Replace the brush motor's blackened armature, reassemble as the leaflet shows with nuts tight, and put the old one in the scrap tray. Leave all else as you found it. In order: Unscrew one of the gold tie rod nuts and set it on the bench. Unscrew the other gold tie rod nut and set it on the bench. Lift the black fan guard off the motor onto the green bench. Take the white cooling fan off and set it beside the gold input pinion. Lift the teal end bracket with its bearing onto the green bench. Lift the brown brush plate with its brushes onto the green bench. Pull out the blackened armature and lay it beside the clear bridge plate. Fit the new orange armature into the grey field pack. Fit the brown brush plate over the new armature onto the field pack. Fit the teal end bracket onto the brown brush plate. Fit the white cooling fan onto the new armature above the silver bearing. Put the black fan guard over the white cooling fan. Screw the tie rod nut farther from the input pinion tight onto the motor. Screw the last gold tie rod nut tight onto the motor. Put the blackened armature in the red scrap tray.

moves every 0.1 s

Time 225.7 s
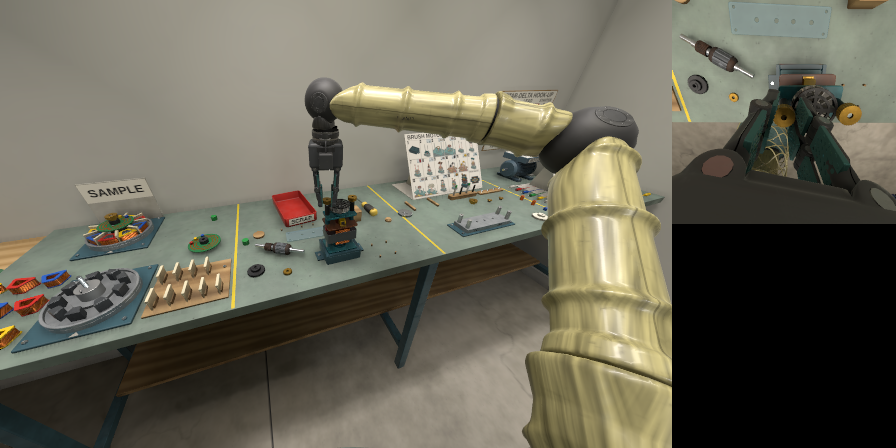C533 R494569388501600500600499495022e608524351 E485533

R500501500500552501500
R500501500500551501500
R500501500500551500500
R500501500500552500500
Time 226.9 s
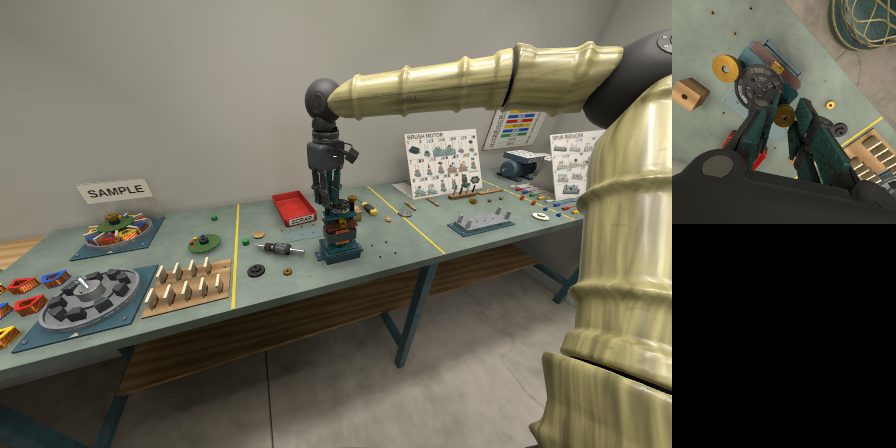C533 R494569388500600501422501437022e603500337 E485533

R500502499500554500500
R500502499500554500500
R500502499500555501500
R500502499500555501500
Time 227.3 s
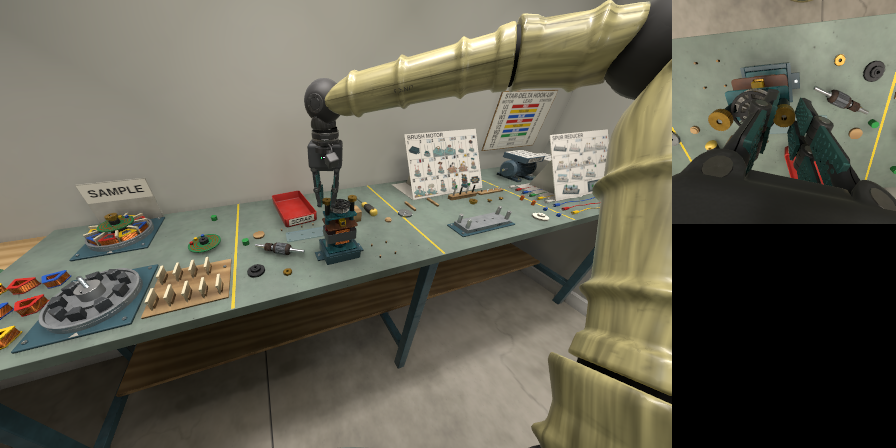C533 R495569388501600501401501516022e598490330 E485533

R500502499500554500500
R500502499500554500500
R500502499500554500500
R500502499500554500500
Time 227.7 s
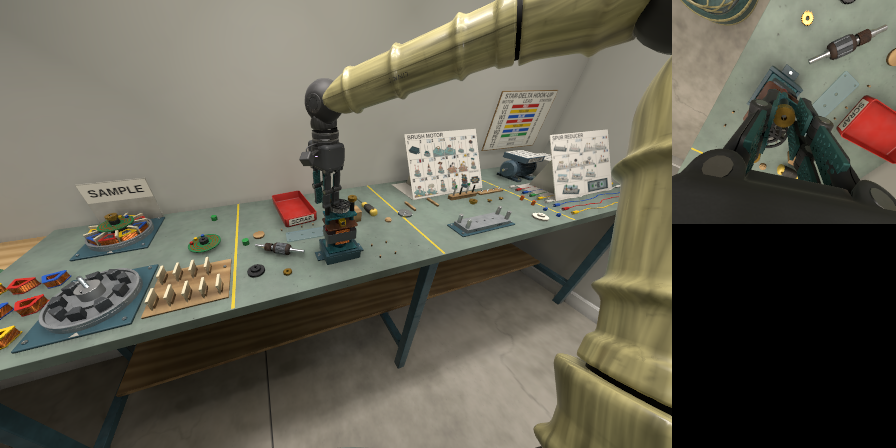C533 R495569388501600500445500584022e589479321 E485533

R500502499500554500500
R499502499500554500500
R499502499500555500500
R500502499500544500500
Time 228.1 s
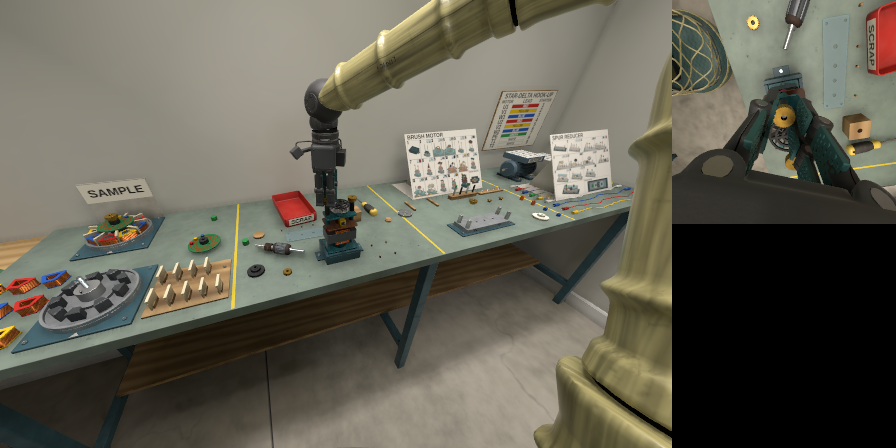C533 R495569388500600500526500597022e575469310 E485533

R500502499500522500500
hold
hold
R500500500500500500500
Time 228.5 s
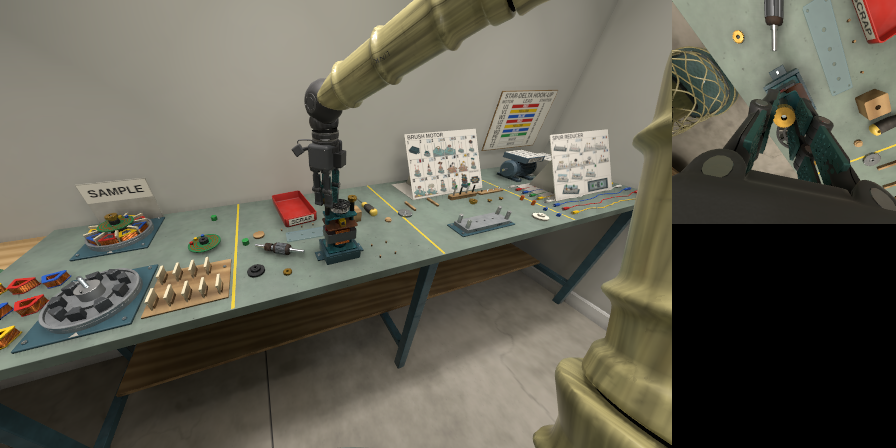C533 R495569388501600500544500590022e572466307 E485533

hold
hold
hold
R500500500500500500500
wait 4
R500501499500475500511
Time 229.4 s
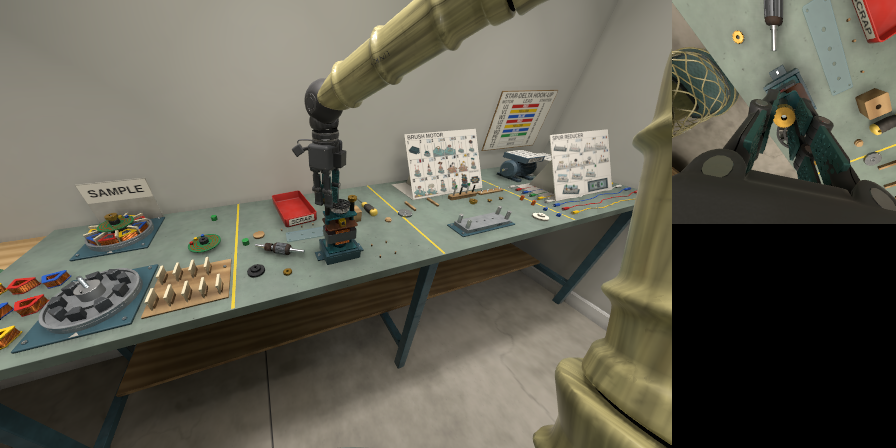C533 R495569388501600500545500589022e571466307 E485533

R499502499500452500500
R500502500500446500500
R499500500500446499500
R499499499500446499500
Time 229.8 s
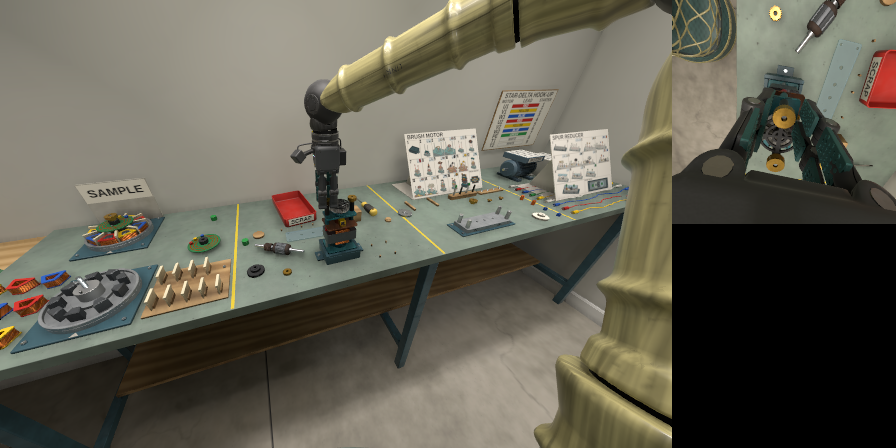C533 R495570388501600500470500595034e585476318 E485533

R499500500500445500500
R500501501500446500500
R500500500500446500500
R500500499500446500500
